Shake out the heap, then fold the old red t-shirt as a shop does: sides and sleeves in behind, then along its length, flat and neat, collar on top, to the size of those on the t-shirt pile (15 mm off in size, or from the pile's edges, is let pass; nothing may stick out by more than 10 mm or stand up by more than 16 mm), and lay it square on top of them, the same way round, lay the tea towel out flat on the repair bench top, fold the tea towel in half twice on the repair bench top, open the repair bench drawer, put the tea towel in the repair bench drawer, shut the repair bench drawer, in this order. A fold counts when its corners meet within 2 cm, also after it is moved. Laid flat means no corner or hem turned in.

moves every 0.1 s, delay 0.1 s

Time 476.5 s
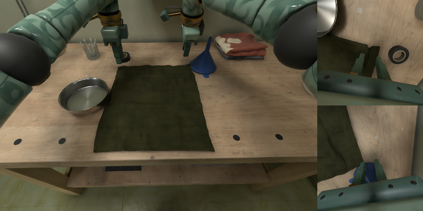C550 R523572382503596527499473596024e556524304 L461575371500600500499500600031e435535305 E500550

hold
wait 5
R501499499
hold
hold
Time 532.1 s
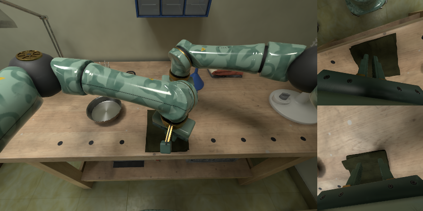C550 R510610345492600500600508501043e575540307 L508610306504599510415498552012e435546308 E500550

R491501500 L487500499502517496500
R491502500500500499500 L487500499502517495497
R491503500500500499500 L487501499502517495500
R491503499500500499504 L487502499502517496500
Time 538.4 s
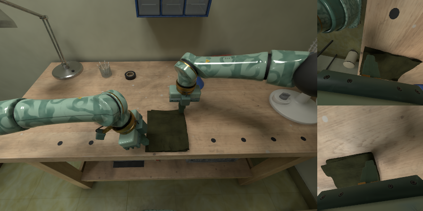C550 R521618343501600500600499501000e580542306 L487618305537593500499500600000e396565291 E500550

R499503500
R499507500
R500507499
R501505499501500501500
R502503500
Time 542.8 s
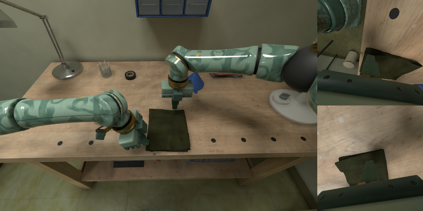C550 R514614344500600499600500501000e573541307 L487618305537593500499500600000e396565291 E500550

R516499481 L499500499500500506500
R519499476 L499501499500500507500
R519499474 L498502500500500508500
R517499473 L497503501500500508500
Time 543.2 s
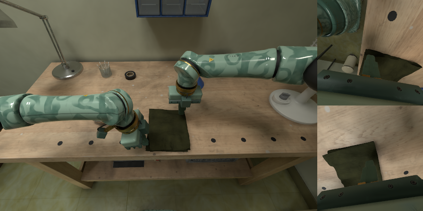C550 R521614335500600500600500501000e582539305 L487619305528596500499500600000e399563294 E500550

R513499472 L498503500500500508500
R509500472 L498503500500500509500
R506502472500500501500 L498503500500500509500
R504504471 L498505500500500508500
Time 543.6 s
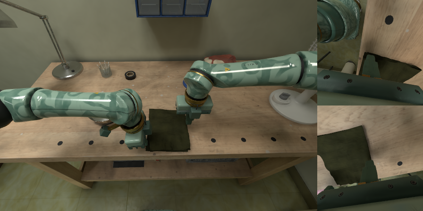C550 R526614324500600500600500501000e591539302 L486620305515599500499500600000e404560298 E500550

R503507470 L498507500500500508500
R502509472 L499508500500500508500
R501509477 L499507500500500507500
R500508482 L499505500500500505500
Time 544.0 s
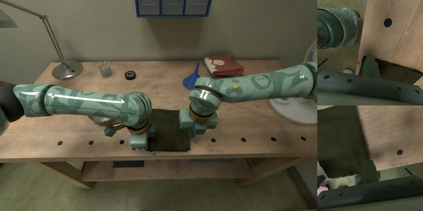C550 R527617311500600501600500501000e596541299 L485623305504600500499500600000e410558301 E500550

R500504490 L499503500500500503500
hold
hold
R500502500 L500500499
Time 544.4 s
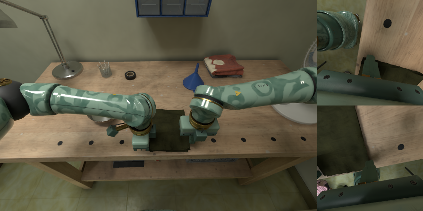C550 R527619308500600500600500501000e597543299 L485625305500600500499500600000e413558302 E500550

R499505500 L501501499
R499506499499500499500 L501502499
R500505499
R500505500 L500501500
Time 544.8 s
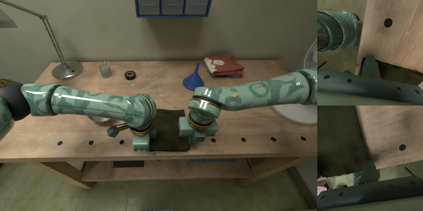C550 R527621308500600499600500501000e596544299 L485625305500600500499500600000e413558302 E500550

R500505500 L500502500
R501505500 L501502499
R500505500 L501501499
R500503499
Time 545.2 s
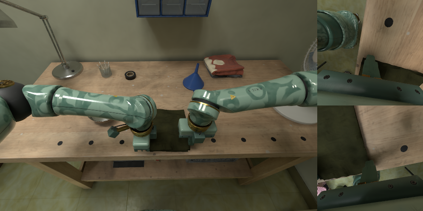C550 R527623308500600499600500501000e595545299 L485626305500600500499500600000e414559302 E500550

hold
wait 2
R500500500
L500501500
R500501500
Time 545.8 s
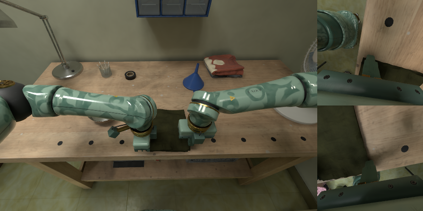C550 R527624308500600499600500501000e595546299 L485626305500600500499500600000e414559302 E500550

L500501499
hold
R500500499
R500501499
L499501500
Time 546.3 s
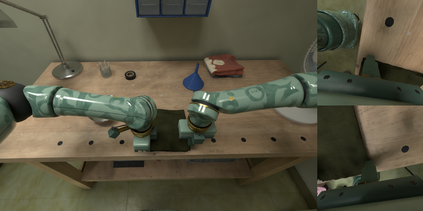C550 R527625308500600499600500501000e595546299 L485627305500600500499500600000e414559302 E500550

hold
R500500500 L500501500
R500501500
hold
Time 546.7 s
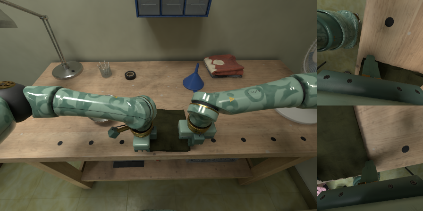C550 R527625308500600499600500501000e595546299 L485627305500600500499500600000e414560302 E500550

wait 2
L501501499
L502501498
L503501498
L503501498
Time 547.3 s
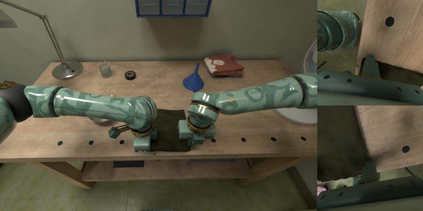C550 R527625308500600499600500501000e595546299 L486627305500600500499500600000e414560302 E500550

L503501498
L503501499
L503501499
L503501498
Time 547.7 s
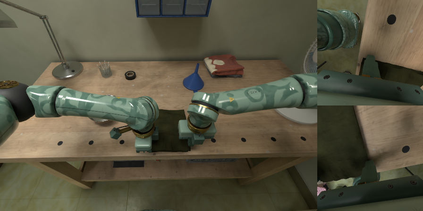C550 R527625308500600499600500501000e595546299 L487627305500600500499500600000e415560303 E500550

hold
L501501499
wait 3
R500501500
hold
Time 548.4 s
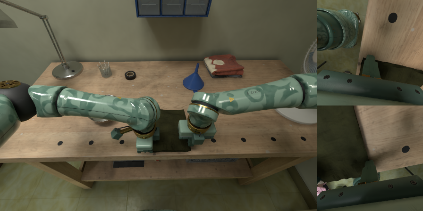C550 R527625308500600499600500501000e595546299 L488627304500600500499500600000e416560303 E500550

hold
R500500499
hold
hold
R500500500
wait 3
L501499499
L500497499
